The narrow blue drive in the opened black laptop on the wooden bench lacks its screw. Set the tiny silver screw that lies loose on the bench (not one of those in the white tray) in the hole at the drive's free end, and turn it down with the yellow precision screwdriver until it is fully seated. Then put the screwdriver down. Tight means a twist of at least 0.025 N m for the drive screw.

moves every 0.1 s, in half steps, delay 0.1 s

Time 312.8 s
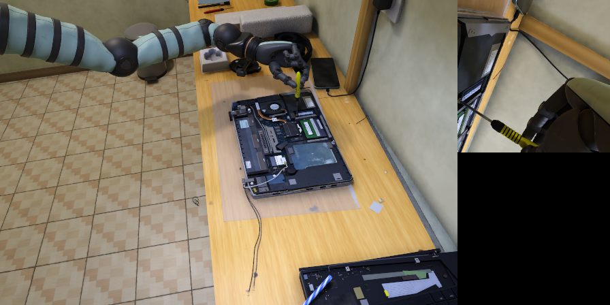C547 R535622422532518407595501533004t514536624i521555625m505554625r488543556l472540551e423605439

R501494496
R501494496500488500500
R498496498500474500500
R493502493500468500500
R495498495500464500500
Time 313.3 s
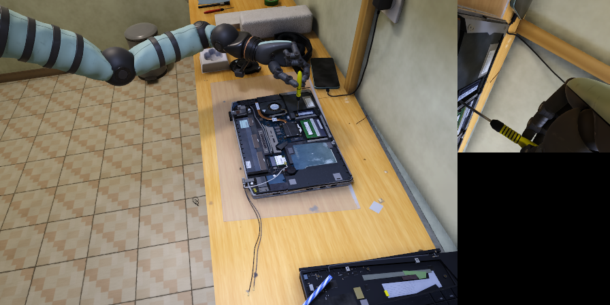C547 R535621421543519412590502544004t515536624i521555625m505554625r488543556l472540551e416616431

R497498495500462500500
R495500495498462498500
R495500495498460498500
R497500493500460500500
R497500492500462500500
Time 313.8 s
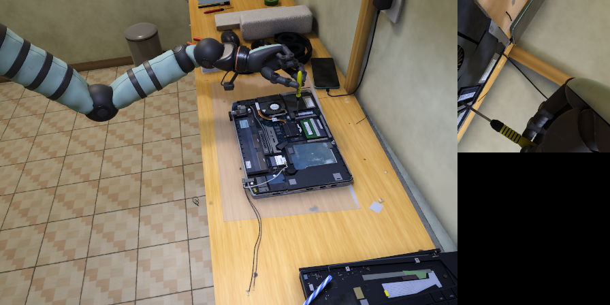C547 R535620421572518432568502573004t515536624i521555625m505554625r488543556l472540551e404629416

R499500494500460500500
R499502494502460500500
R499500492502460500500
R501502494500460500500
R501502494500462500500
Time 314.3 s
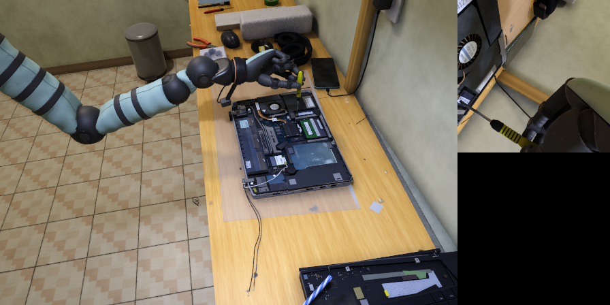C547 R535620421591518462538503593004t515536624i521555625m505554625r488543556l472540551e402632402

R503502492502460500500
R503502492502460500500
R503500490502460500500
R503500492502460502500
R505498493502460502500
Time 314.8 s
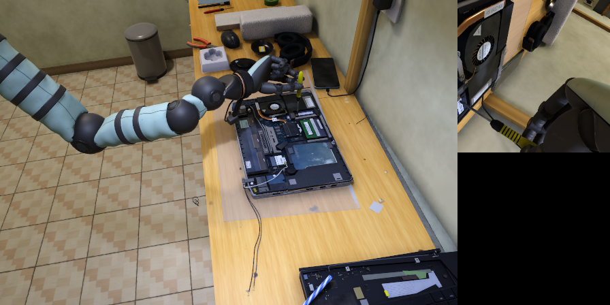C547 R535621420598517497502503600004t515536624i521555625m505554625r488543556l472540551e412625389

R507498493502460500500
R505498493502462500500
R505498493502466502500
R505498495500470502500
R502498498500482502500
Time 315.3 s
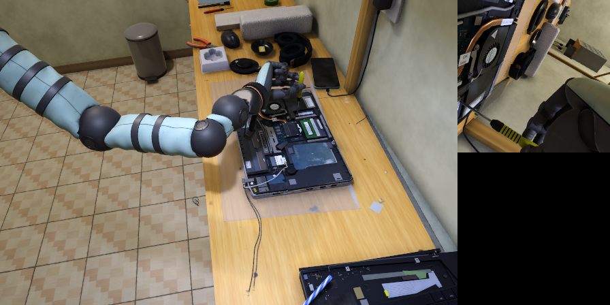C547 R535621420593518531468502595004t515536624i521555625m505554625r488543556l472540551e429608378

hold
hold
R500500500500500500500
R502498498
hold
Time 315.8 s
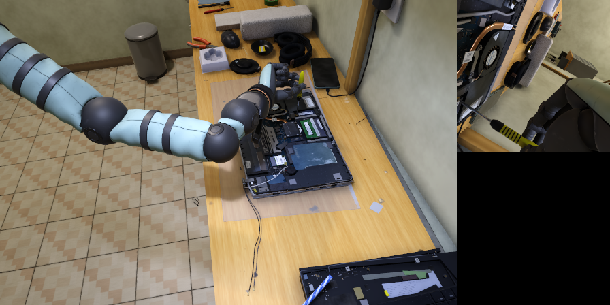C547 R535621420592518536463502593004t515536624i521555625m505554625r488543556l472540551e430605377

hold
R500502502
hold
R498504502
R498506500
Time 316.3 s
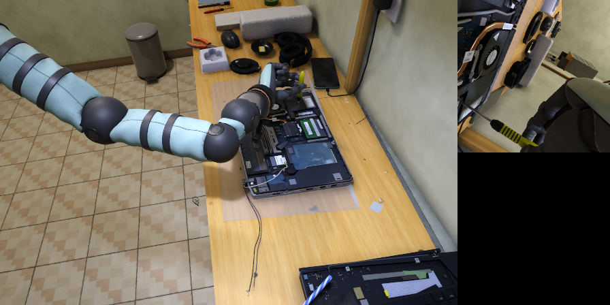C547 R535621420592518536463502593004t515536624i521555625m505554625r488543556l472540551e430606377

hold
hold
R498504498
R498508498500502500500
R498508502500512500500
R495508505500524502500
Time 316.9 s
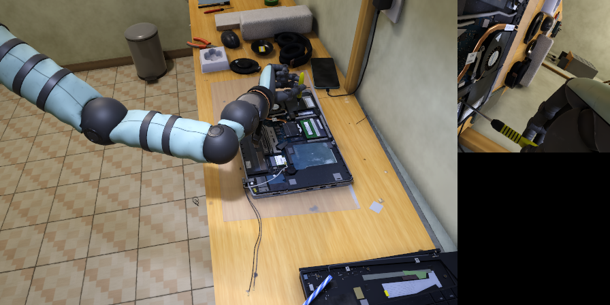C547 R536621419592518534465502594004t515536624i521555625m505554625r488543556l472540551e428609378

R493508507500532502500
R495508507500536500500
R495506509500538500500
R495506509500540500500
R495506507500540500500
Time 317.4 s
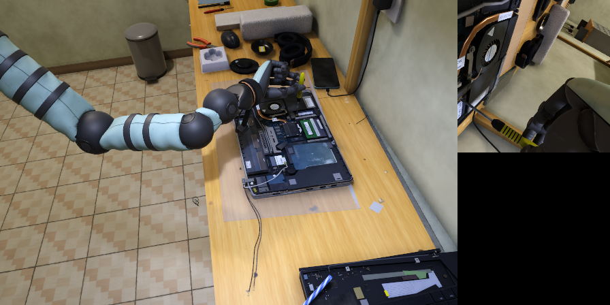C547 R535621420598518504496502600004t515536624i521555625m505554625r488543556l472540551e412625390

R497506508500540500500
R497506508500540500500
R497506508500540500500
R497506508500540500500
R499506506500540500500
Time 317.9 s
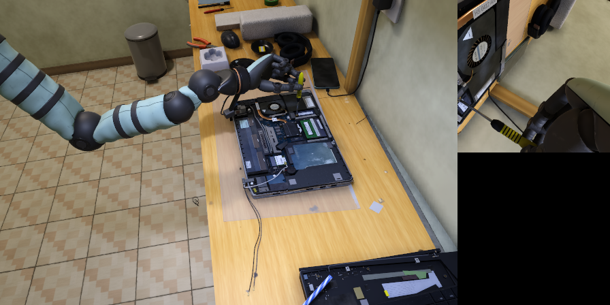C547 R535621421593518468532502595004t515536624i521555625m505554625r488543556l472540551e401632402

R499506506500540502500
R499506508500542502500
R501506508500542500500
R501508508498540502500
R501506506498540502500
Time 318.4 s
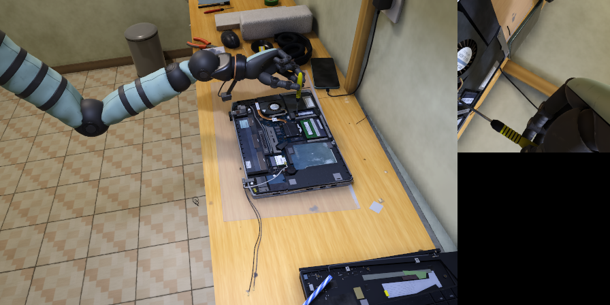C547 R535621421575518437564501577004t515536624i521555625m505554625r488543556l472540551e404629416

R501506506500540502500
R501508506500540502500
R503508507500540502500
R501508506500538502500
R501508504500536502500
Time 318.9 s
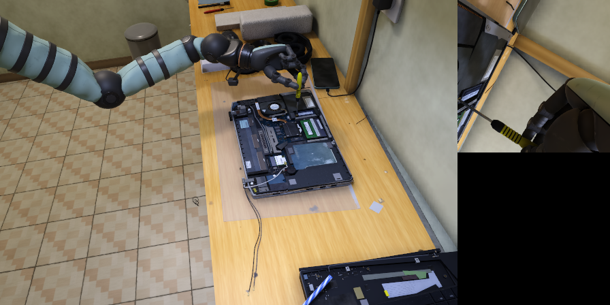C547 R536622422548518414587501549004t514536624i521555625m505554625r488543556l472540551e416616432

R500506502500532502500
R498506502500520502500
hold
hold
hold
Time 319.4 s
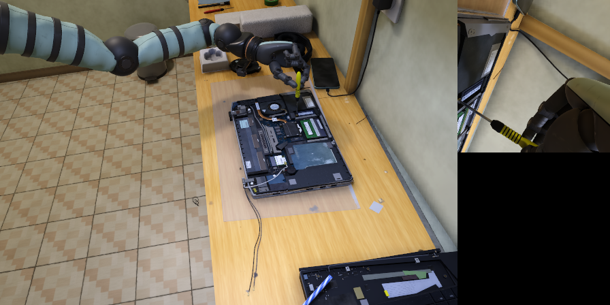C547 R535622422531518407595502532004t514536624i521555625m505554625r488543556l472540551e423604439

R500500498
R500494498500498500500
R500494498500488500500
R498498498500476500500
R495500493500468500500
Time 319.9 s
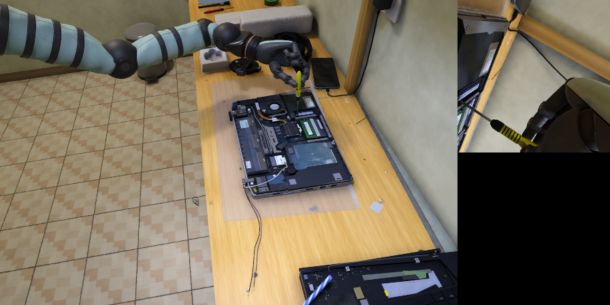C547 R536621422537518409592502538004t515536624i521555625m505554625r488543556l472540551e419611435

R495500495500464500500
R495498495500462500500
R495500495500460500500
R497500493500460498500
R497500493500460498500
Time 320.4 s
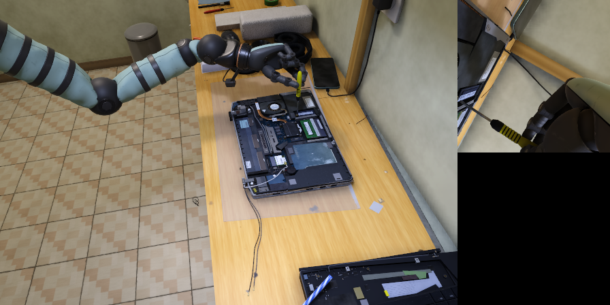C547 R535621421566518427574502568004t515536624i521555625m505554625r488543556l472540551e406627419

R497500493500460500500
R497500493500462500500
R499500494500462500500
R501500494502460500500
R501502492502460500500
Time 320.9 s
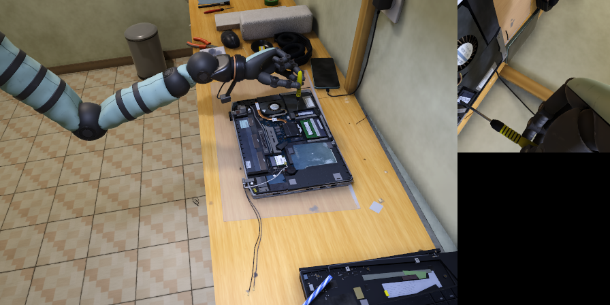C547 R535620421588518455545503589004t515536624i521555625m505554625r488543556l472540551e401632405

R501502492500460500500
R501502492502460500500
R503502492502460500500
R505500493502460500500
R505500493502460502500
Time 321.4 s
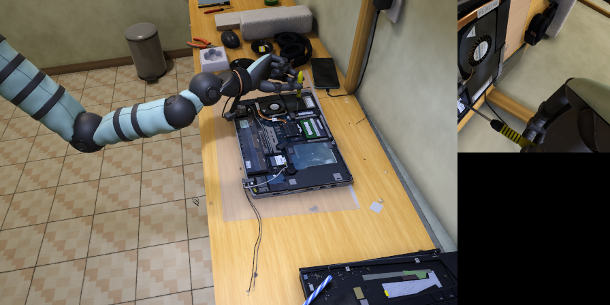C547 R535621420598517490510503600004t515536624i521555625m505554625r488543556l472540551e409627392

R505500491502460502500
R505500491502460500500
R505498493502462500500
R505498495500466502500
R503498494500470502500
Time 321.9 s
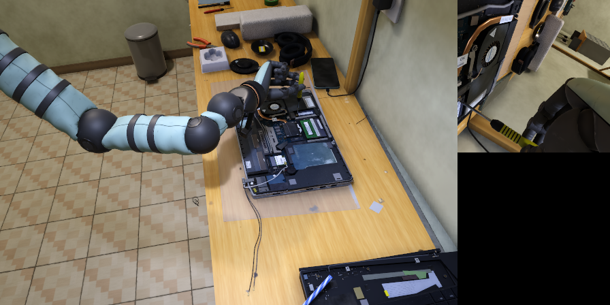C547 R535621420595517525474502596004t515536624i521555625m505554625r488543556l472540551e425612380

R502498498502482502500
hold
R498500502500498500500
hold
R502500498
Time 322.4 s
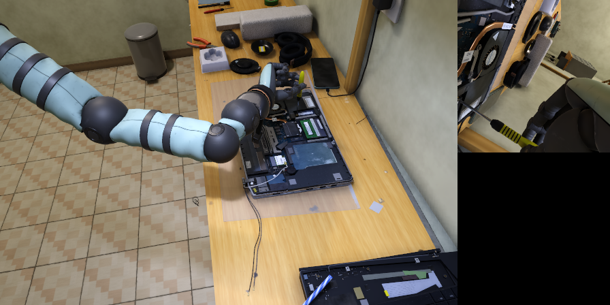C547 R535621420591518536463502593004t515536624i521555625m505554625r488543556l472540551e430605377

hold
hold
hold
R500502500t505532485m500484490
R498504500
R498506500
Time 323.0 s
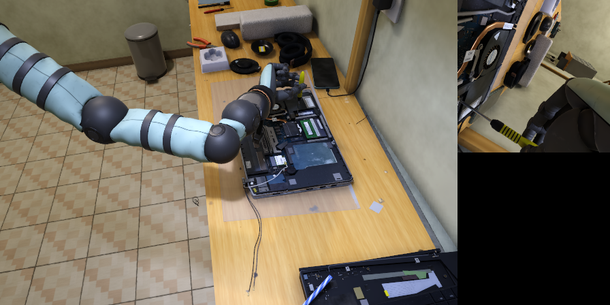C547 R535621420591518536463502593004t515536624i521555625m505554625r488543556l472540551e430605377

hold
hold
hold
R498504498
R498508498500502500500
R498508500500514502500
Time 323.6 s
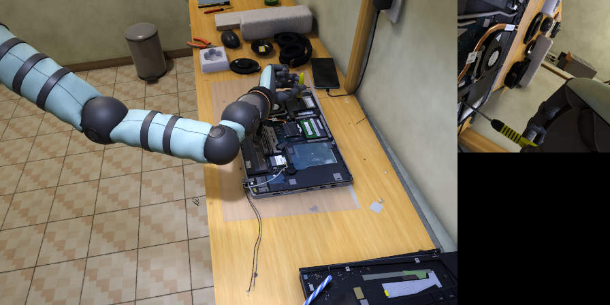C547 R535622419592517536463502593004t515535624i521555625m505554625r488543556l472540551e430606377

R495508505500526502500
R493508509500532500500
R495506507500536500500
R495506507500538500500
R493506509500540500500
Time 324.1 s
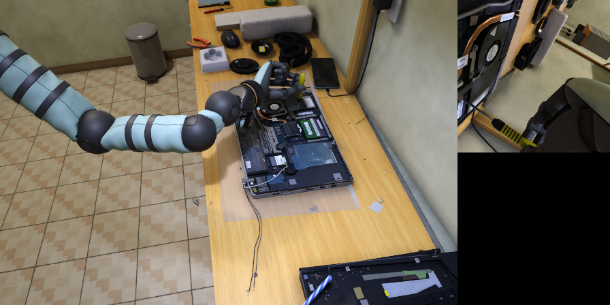C547 R535622420598518508492502600004t515535624i521555625m505554625r488543556l472540551e415623387

R495506509500540502500
R497506508500540500500
R497506508500540500500
R497506508500540500500
R499506508500540500500
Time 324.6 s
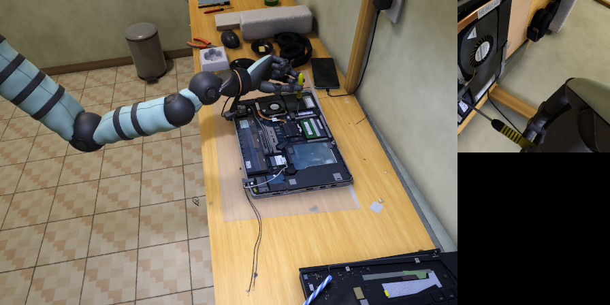C547 R535622420594518472528502596004t515535624i521555625m505554625r488543556l472540551e402631400

R499506508500540500500
R499506508500540500500t504533484m500485492
R499506506500540502500
R501506506500540502500
R501506508500542500500
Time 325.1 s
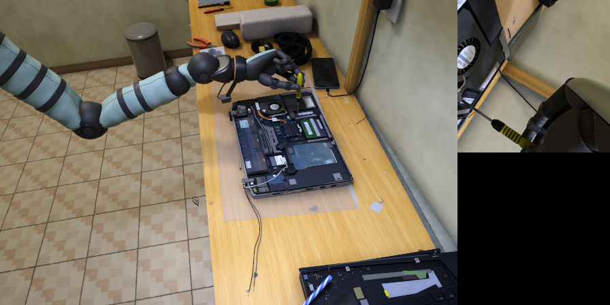C547 R535622421578518440561501579004t514535624i521555625m505554625r488543556l472540551e402630413

R501506508500542500500
R501506506500540502500
R501506504500540502500
R501506506500540502500
R501506506500538502500
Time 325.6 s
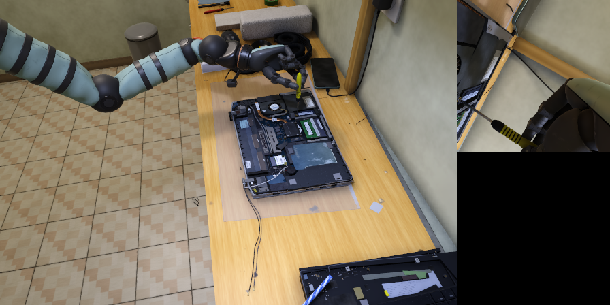C547 R535622421551518416585501552004t514535624i521555625m505554625r488543556l472540551e413619429

R501508504500536502500
R502506502500532502500
R498506502500520502500
hold
hold
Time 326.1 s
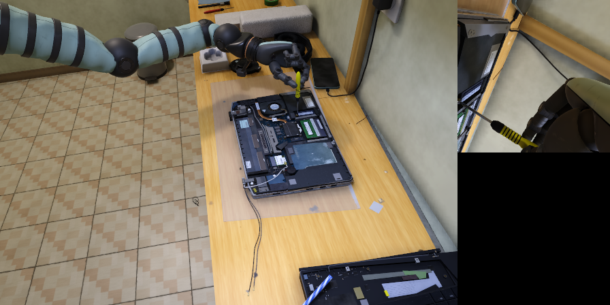C547 R535622422532518407595501532004t514535624i521555625m505554625r488543556l472540551e423605439

R498506498500500502500t506533484
hold
R498504500
R498500498
R500496498500498502500
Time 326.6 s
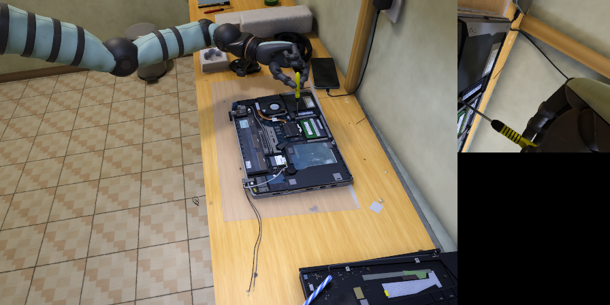C547 R535621422532518407595502532004t515535624i521555625m505554625r488543556l472540551e423605439

R501494496500488500500
R499496496500476500500
R495500493500468500500
R495498495500464500500
R495498495500462500500
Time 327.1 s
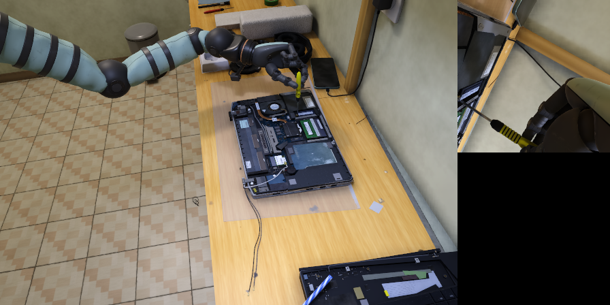C547 R535621421552519416585502553004t515535624i521555625m505554625r488543556l472540551e413619428

R495500495500460498500
R497500493500460498500
R497500493500462500500
R499500494500462500500
R499500494500460498500
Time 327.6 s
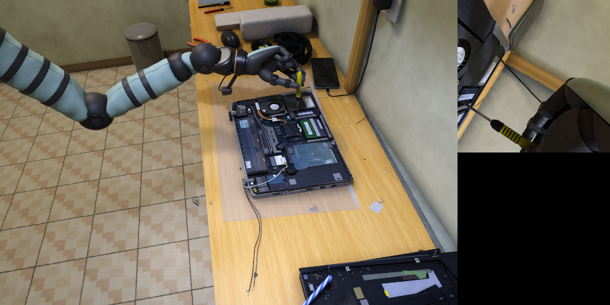C547 R535620421578518440560502580004t515535624i521555625m505554625r488543556l472540551e403630413

R499502492500460498500
R499502494500460500500
R501502494502460500500
R501500492502460500500
R503500492502460500500
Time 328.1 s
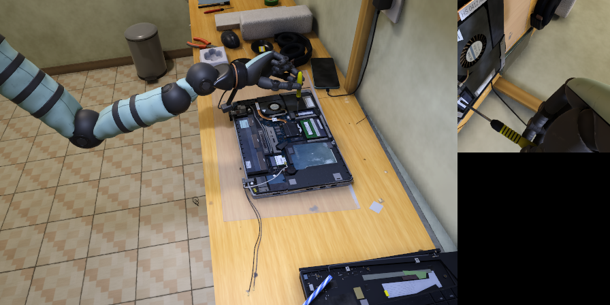C547 R535620420595517473527502596004t515535624i521555625m505554625r488543556l472540551e403631399

R503502492502460502500
R505500493500460502500
R505500493500460500500
R505500493502460500500
R505500493502460502500
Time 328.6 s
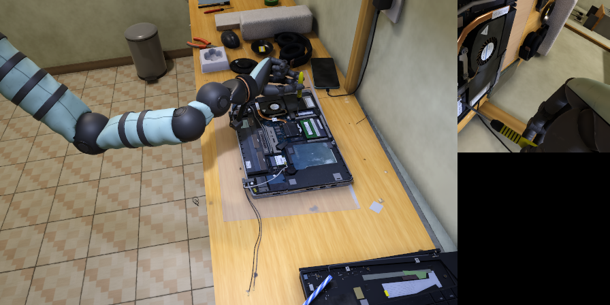C547 R535621420598517509491503600004t515535624i521555625m505554625r488543556l472540551e415622387

R505498491502462502500
R505498493502466502500
R505498495502470502500
R502496498502482500500
R500496498500494500500
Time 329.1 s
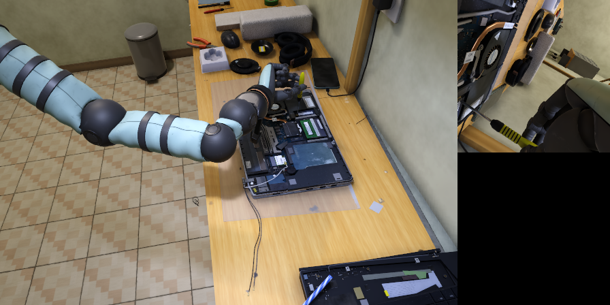C547 R536620419592517536464502593004t515535624i521555625m505554625r488543556l472540551e430606377

R498502502
hold
R502500500
R500502502
R498504502
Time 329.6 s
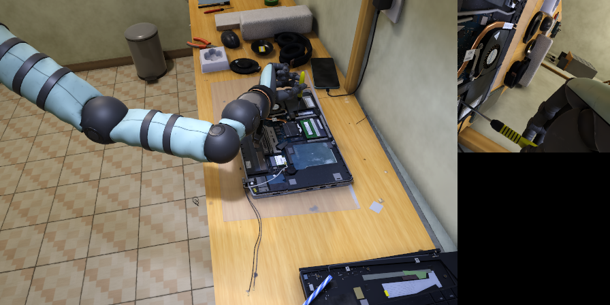C547 R536621420592518536463502593004t515535624i521555625m505554625r488543556l472540551e430605377

R498504500
R498504500
hold
R500502500
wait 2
R498504500
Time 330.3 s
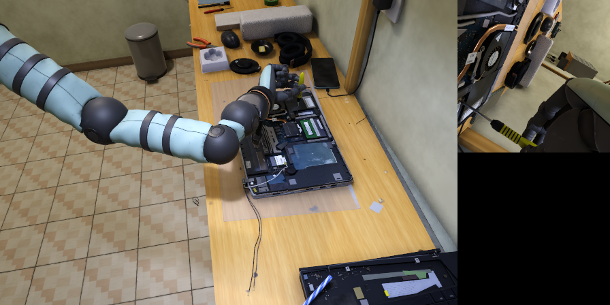C547 R535621420592518536463502593004t515535624i521555625m505554625r488543556l472540551e430605377

R498508500500502500500
R498508502500512500500
R497508504500524502500
R493508507500532502500
R493506507500538500500
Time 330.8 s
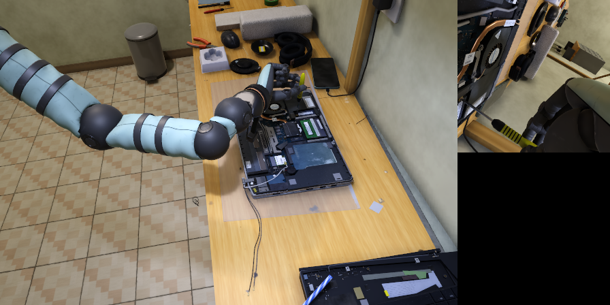C547 R536622420596518521478502597004t515535624i521555625m505554625r488543556l472540551e422616382

R493506509500540500500
R495506509500540500500
R497506508500540500500
R497506508500540500500
R497506508500540500500
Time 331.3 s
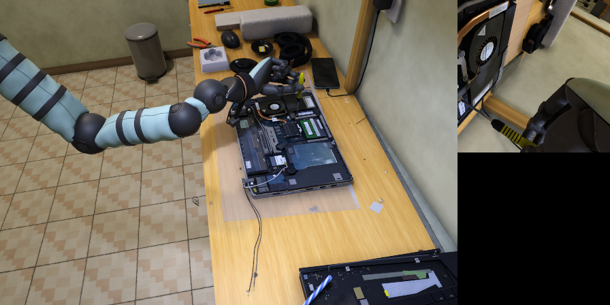C547 R535622420597518486514502599004t515535624i521555625m505554625r488543556l472540551e406629395

R497506508500540500500
R497506508500540500500
R497506506500540500500
R499506506500540502500
R499506508500540502500
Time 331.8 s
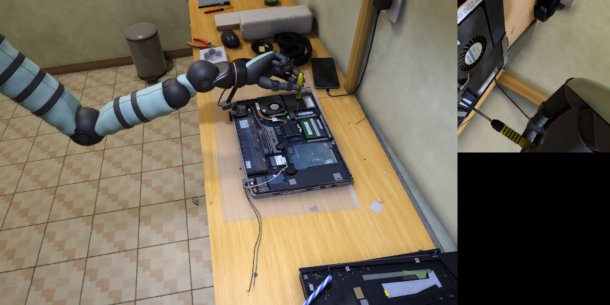C547 R535622421586518452549502587004t515535624i521555625m505554625r488543556l472540551e401632407

R501506508500540500500
R501506506500540500500
R501506506500542502500
R501506506500542502500
R501508508500540502500
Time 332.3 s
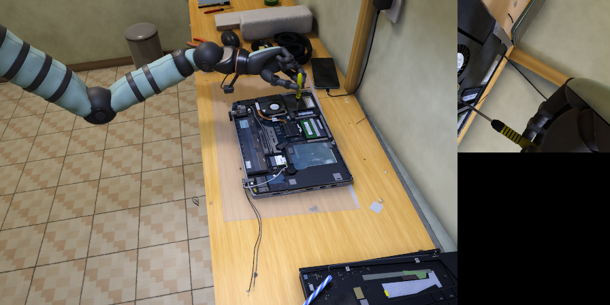C547 R535622421563518424577501564004t514535624i521555625m505554625r488543556l472540551e408625422

R501508506500540502500
R501506504500540502500
R501508504500536502500
R500506502500530502500
R498506502500518502500
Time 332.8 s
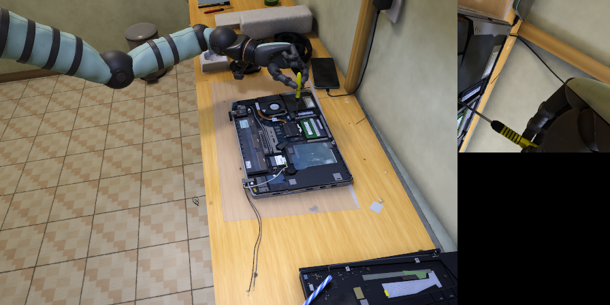C547 R535622422534518408594502535004t514535624i521555625m505554625r488543556l472540551e422607437

hold
hold
hold
R500500498
R501494496
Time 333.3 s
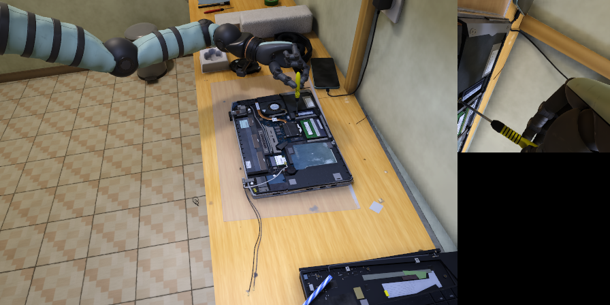C547 R535622422532518407594502533004t515535624i521555625m505554625r488543556l472540551e423605439

R501494496500488500500
R498496498500474500500
R493500493500470500500
R495498495500468500500
R496498497500468498500
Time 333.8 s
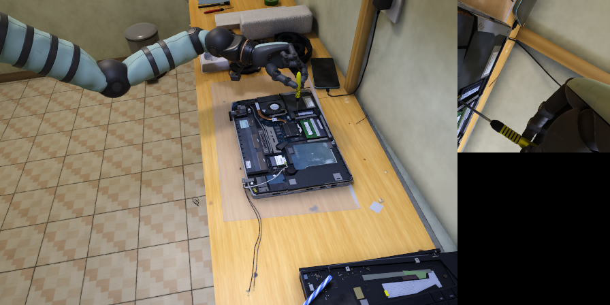C547 R535621421551519416585502552004t515535624i521555625m505554625r488543556l472540551e414619429

R495500495500468498500
R497500495500466500500
R499498496500466500500
R497500493500468500500
R497500493500468500500
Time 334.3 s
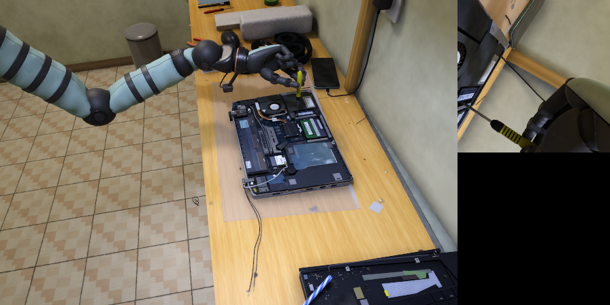C547 R535620421574518435566502575004t515535624i521555625m505554625r488543556l472540551e404629416

R499500494500468498500
R499500494500468498500
R499502496500478500500
hold
hold
